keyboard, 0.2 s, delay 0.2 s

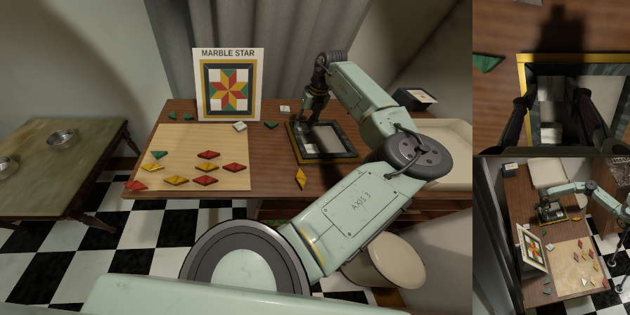R 293 453 536, 0 100 0, 100 0 4, 49. Base. Camera 1302, 0 79 61, 100 0 0

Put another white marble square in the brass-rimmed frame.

> z15
